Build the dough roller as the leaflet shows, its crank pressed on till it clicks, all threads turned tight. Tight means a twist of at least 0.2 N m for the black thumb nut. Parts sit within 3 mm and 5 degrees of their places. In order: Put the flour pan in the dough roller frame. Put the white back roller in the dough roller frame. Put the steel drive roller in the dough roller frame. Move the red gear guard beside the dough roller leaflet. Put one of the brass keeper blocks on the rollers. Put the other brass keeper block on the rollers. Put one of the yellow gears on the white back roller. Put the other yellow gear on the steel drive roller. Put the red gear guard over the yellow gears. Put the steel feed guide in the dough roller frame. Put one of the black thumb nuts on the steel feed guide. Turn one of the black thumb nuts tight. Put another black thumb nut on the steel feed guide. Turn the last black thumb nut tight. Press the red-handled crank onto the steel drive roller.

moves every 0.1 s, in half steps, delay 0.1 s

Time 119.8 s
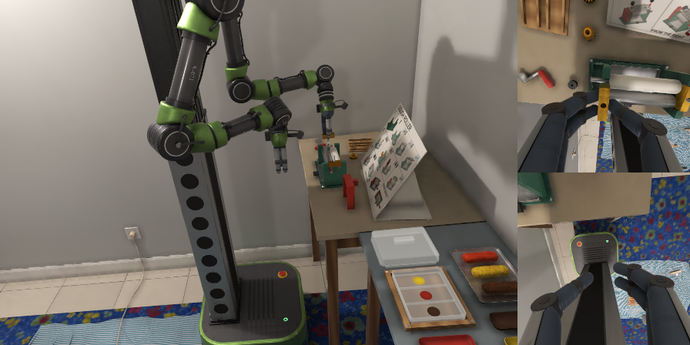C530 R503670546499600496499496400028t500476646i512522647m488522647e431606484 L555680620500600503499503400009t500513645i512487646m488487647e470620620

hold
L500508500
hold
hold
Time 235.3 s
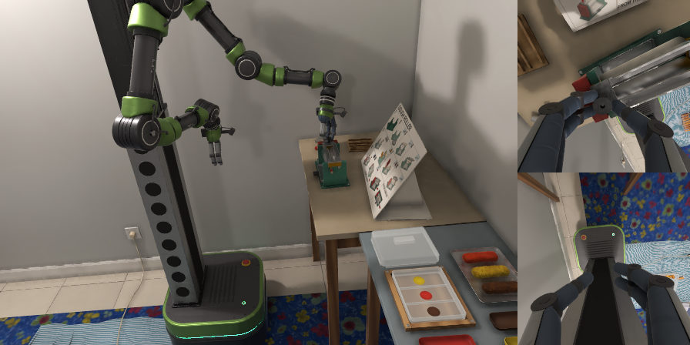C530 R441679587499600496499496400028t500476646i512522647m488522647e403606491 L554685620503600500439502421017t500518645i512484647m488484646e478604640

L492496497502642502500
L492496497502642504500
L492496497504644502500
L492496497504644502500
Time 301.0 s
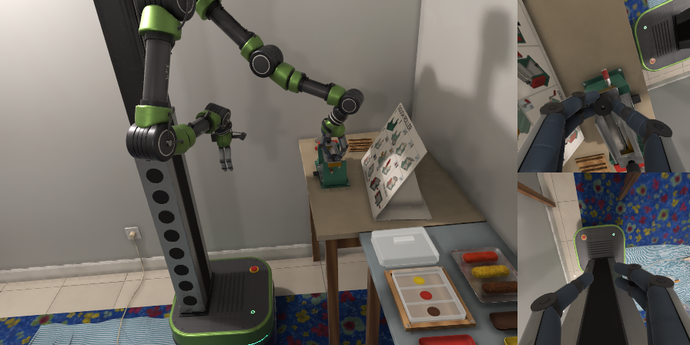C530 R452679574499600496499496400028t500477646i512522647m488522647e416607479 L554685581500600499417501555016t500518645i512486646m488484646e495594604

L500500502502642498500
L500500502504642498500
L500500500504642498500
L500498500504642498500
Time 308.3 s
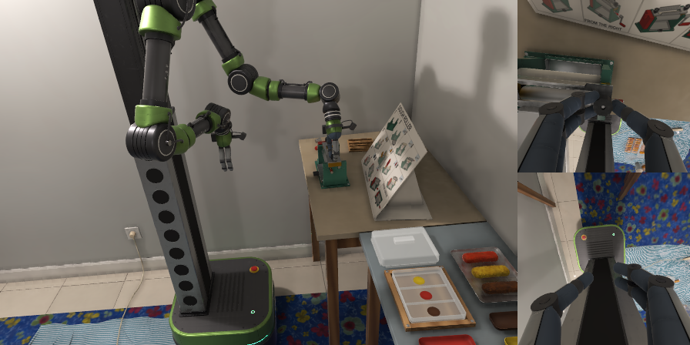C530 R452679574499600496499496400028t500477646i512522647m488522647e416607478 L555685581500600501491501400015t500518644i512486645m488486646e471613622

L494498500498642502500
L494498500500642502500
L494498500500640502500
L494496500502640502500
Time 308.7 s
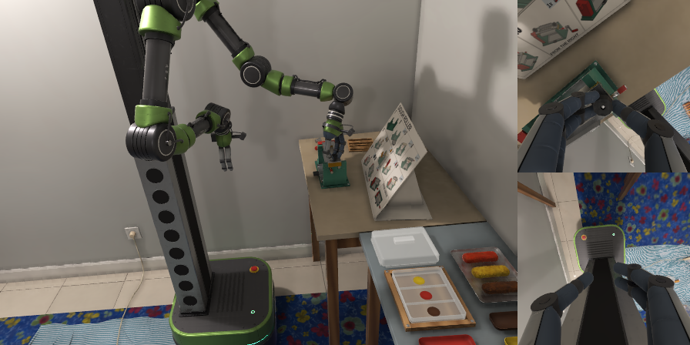C530 R452679574499600496499496400028t500477646i512522647m488522647e416607478 L554685581501600500424501435015t500518644i512486645m488486646e485605617

L492496503502640502500
L492496503502640502500
L492496503502640502500
L494496502502638502500
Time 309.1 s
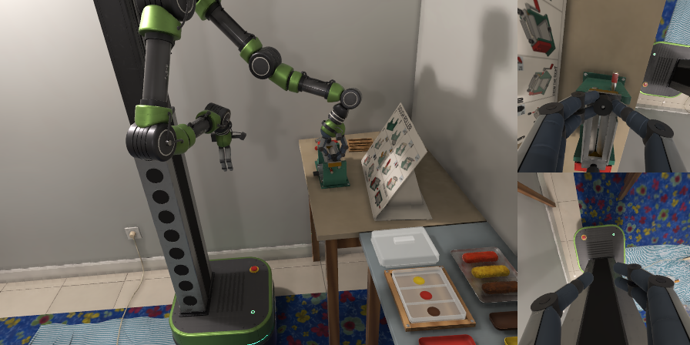C530 R452679574499600496499496400028t500477646i512522647m488522647e416607479 L554685581501600499400501506015t500517644i512485645m488486646e495596610

L494496502502622502500
L494496502502600502500
L496496502502582500500
L496496502502572500500
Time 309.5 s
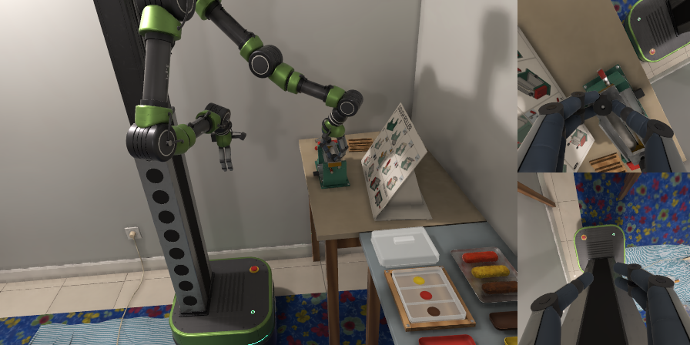C530 R452679574499600496499496400028t500477646i512522647m488522647e416607478 L554685581500600499424500565015t500517644i512485645m488485646e495593604

L496498502502570500500
L496498500502570500500
L498498500502570498500
L498498500500568498500
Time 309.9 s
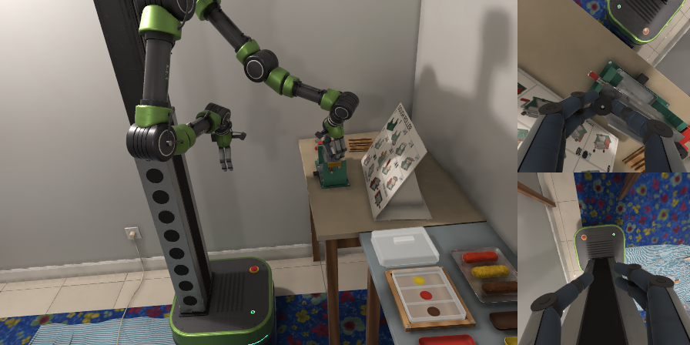C530 R452679574499600496499496400028t500477646i512522647m488522647e416607479 L554685581500600500455500589015t500517644i512485645m488485646e491597603

L498498500500568500500
L498498500500568500500t500477489m500519492
L498498500502570500500
L498498498502570498500
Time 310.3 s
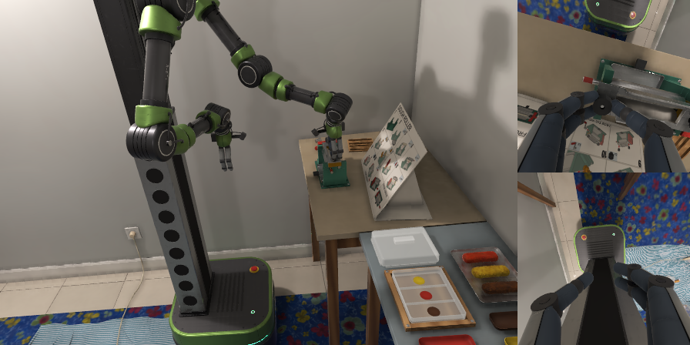C530 R452679574499600496499496400028t500477646i512522647m488522647e416607479 L555685581500600499490500600014t500516644i512484646m488485646e485602604

L498498498502570498500
L498498498500570498500
L498498498500570500500i500519493
L496498498500570500500
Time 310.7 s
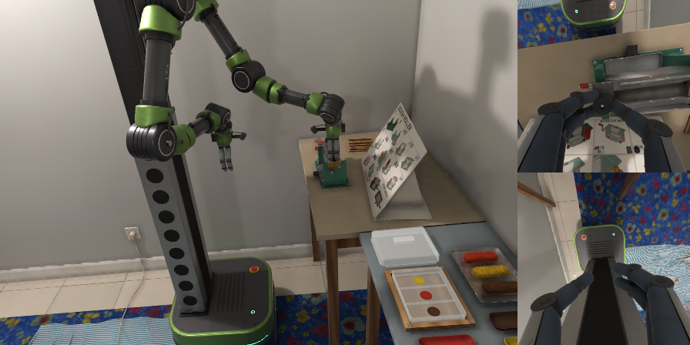C530 R452679574499600496499496400028t500477646i512522647m488522647e416607479 L555685581500600500528500596014t500516644i512484646m488485646e478607607

L496498498502570500500
L496500498502570498500t500478490i500521491
L496498498500570498500
L496498498500572500500
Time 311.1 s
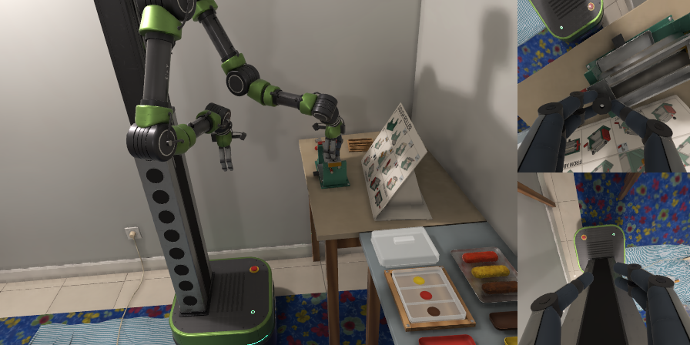C530 R452679574499600496499496400028t500477646i512522647m488522647e416607479 L555685581500600500561500579014t500516644i512483646m488486646e472610610

L494500500500572500500
L494500500500572500500
L494500500500572498500
L494500500500570498500
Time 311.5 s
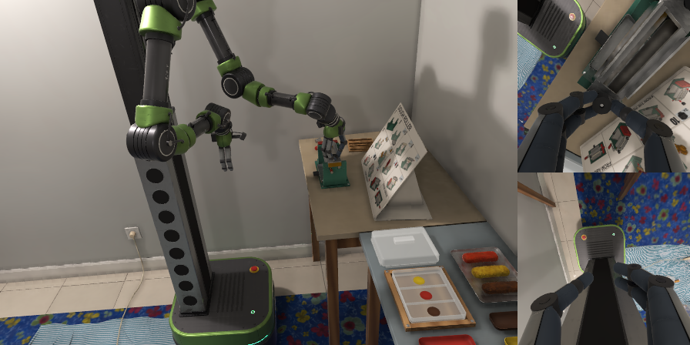C530 R452679574499600496499496400028t500477646i512522647m488522647e416607478 L555685581500600500586500551015t500517644i512483646m488486646e466613615

L494500500500552500500
L494500504500532500500i500523490m500514493
Lm500512494
hold
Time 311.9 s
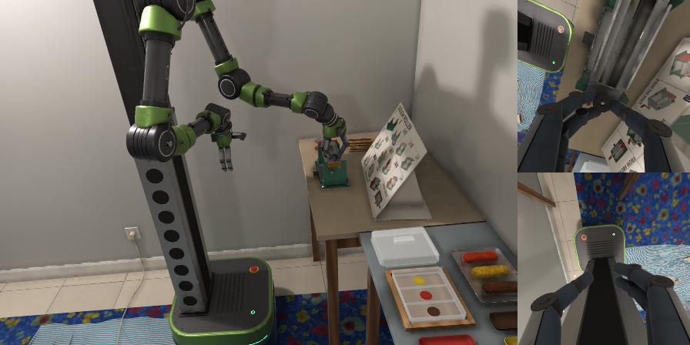C530 R452679573499600496499496400028t500477646i512522647m488522647e416607478 L555685580500600500596500527013t500516644i512482646m488490645e462615617

hold
Li500525489m500511494
Lt500488495i500514495m500506497
Lt500499500i500502500m500501500
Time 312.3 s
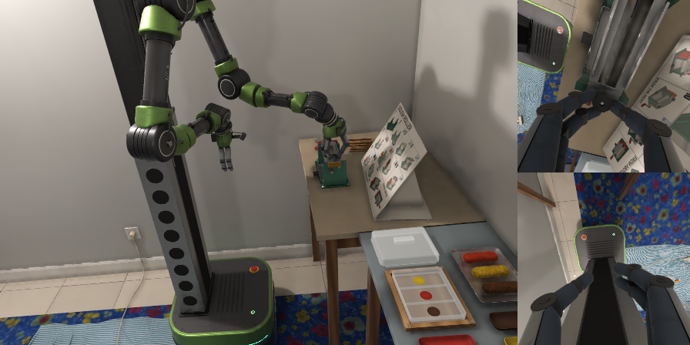C530 R452679574499600496499496400028t500477646i512522647m488522647e416607479 L555685580501600500597499526013t500515644i512481647m488490645e462615618

Lt500501500i500499500m500499500
L492500507t500503500i500498500m500498500
Lt500504500i500498500m500497499
Lt500506500i500496499m500491499
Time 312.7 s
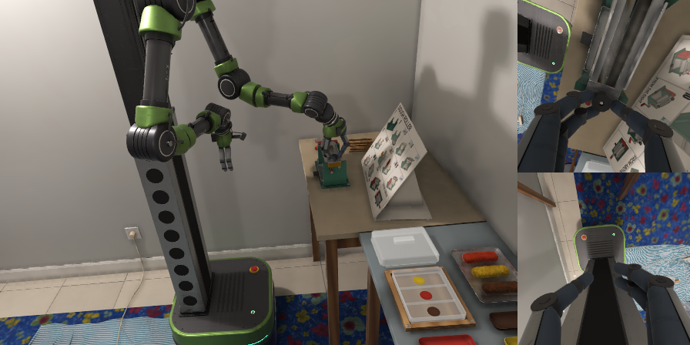C530 R452679574499600496499496400028t500477646i512522647m488522647e417607479 L556685580501600500597499525018t500518644i512478647m488488646e462615618

Lt500505501i500496500m500488500
Lt500504501i500497500m500486501
Li500501500m500490500
Lm500498500
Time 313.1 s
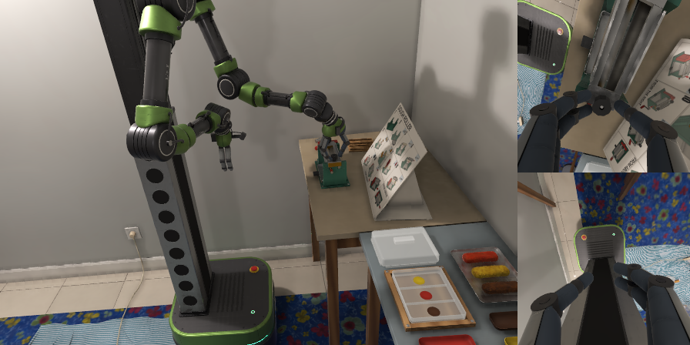C530 R452679574499600496499496400028t500476646i512522647m488522647e417607479 L555685582501600500597499525031t500524645i512474647m488475646e462616618

Lt500501500m500502500
hold
hold
hold
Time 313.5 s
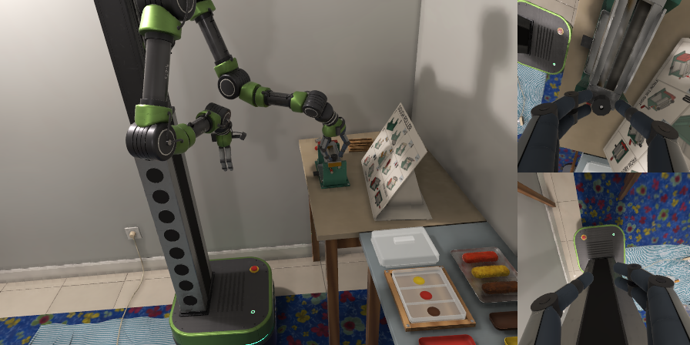C530 R452679574499600496499496400028t500477646i512522647m488522647e416607479 L555685581500600500597500525032t500525645i512476647m488475646e462615618

hold
hold
hold
hold
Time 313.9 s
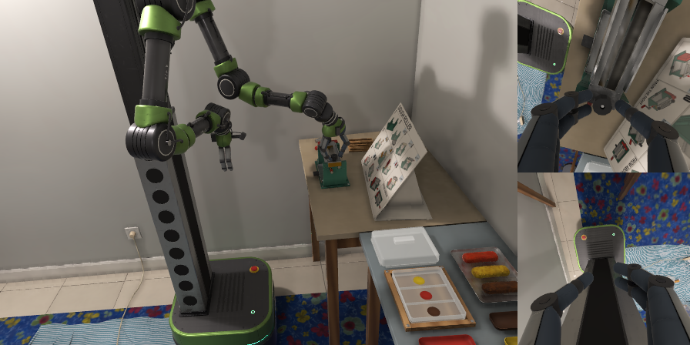C530 R452679574499600496499496400028t500477646i512522647m488522647e416607479 L555685581500600500597500525031t500525645i512476647m488476646e462615618

Lt500495500i500505500m500504500
L498500498502500500500
Li500505500m500504500
Lt500495500i500505500m500504500
Li500505500m500504500
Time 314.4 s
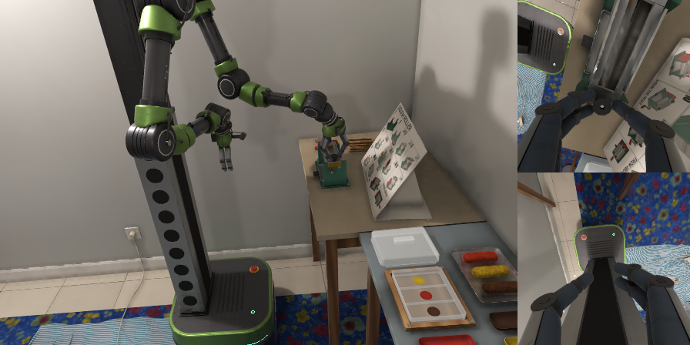C530 R452679574499600496499496400028t500477646i512522647m488522647e416607479 L555685581500600500597500525023t500520645i512481647m488479646e462615618

Lt500501500i500506500m500504500
Lt500499499i500502499m500501500
L498502496500502500500t500489496i500508497m500507498
L498502496500512500500t500479491i500515494m500513495
L498502496500526500500
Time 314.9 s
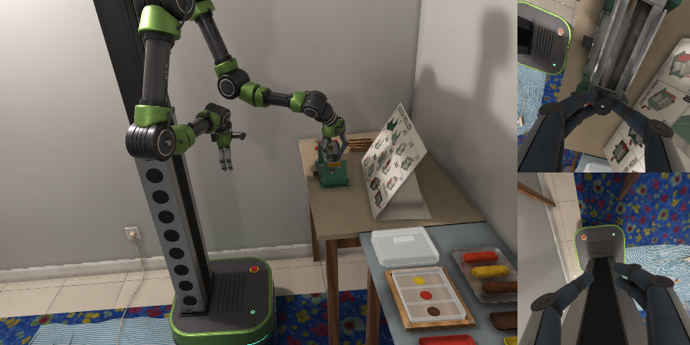C530 R452679574499600496499496400028t500477646i512522647m488522647e416607479 L555685581500600500597500525018t500518645i512483647m488483646e462615618

L498500496500538500500t500482492i500515494m500513495
L496500496500546500500t500480491i500517493m500515494
L496500496500550500500t500479491i500517493m500516494
L496500498500552500500t500477489i500519492m500517493
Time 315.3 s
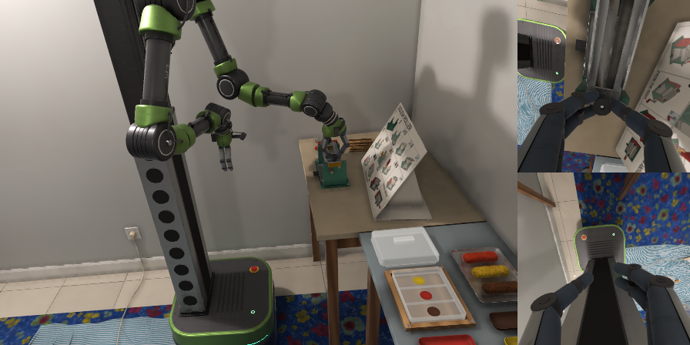C530 R452679574499600496499496400028t500477646i512522647m488522647e416607479 L555685581500600500600500505015t500517644i512485646m488484646e461616619

L496500498500550498500t500476488
L496500498500546498500
L498500500500534498500i500520491
hold
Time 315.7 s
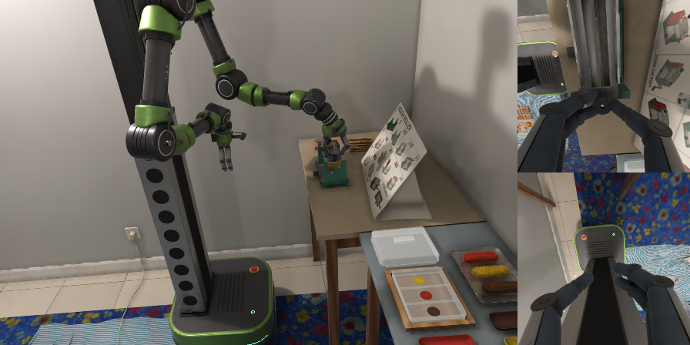C530 R452679574499600496499496400028t500477646i512522647m488522647e416607478 L555685581500600500598500480015t500517644i512484647m488486645e459617621

hold
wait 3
Lt500488495i500511496m500507497
Lt500501500i500501500m500501500
Lt500501500i500499500m500499500
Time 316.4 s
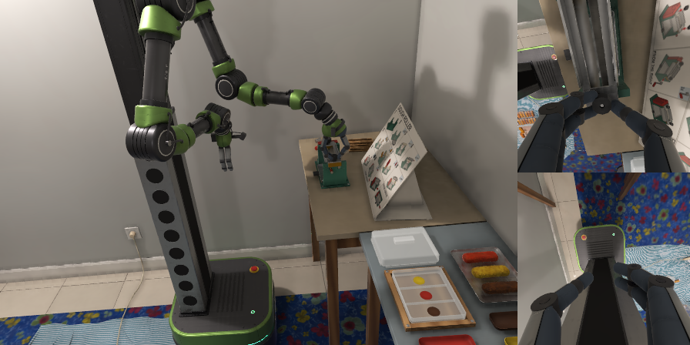C530 R452679574499600496499496400028t500477646i512522647m488522647e416607479 L555685581500600500597500475015t500517644i512483647m488486645e459617622

L496500502t500502500i500498500m500497500
Lt500503500i500497500m500496500
Lt500505500i500494499m500493500
Lt500506501i500495500m500493501
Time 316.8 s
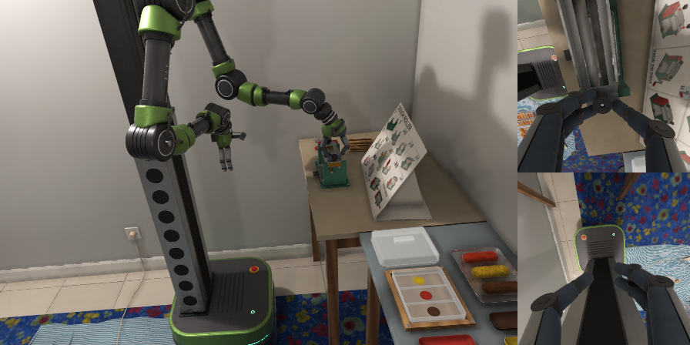C530 R452679574499600496499496400028t500477646i512522647m488522647e416607479 L555685581500600500597500474021t500520645i512480647m488483646e459617622

Lt500503501i500497500m500494501
Lm500497500
Lm500499500
hold
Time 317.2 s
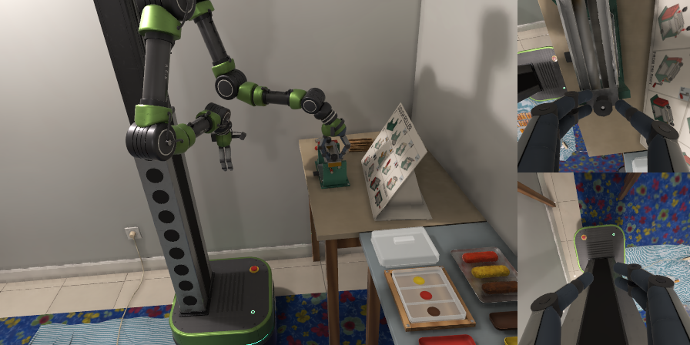C530 R452679574499600496499496400028t500477646i512522647m488522647e416607479 L555685581500600500596500474032t500525646i512476647m488476646e459617622

hold
hold
L498476498
L498450496498498502500
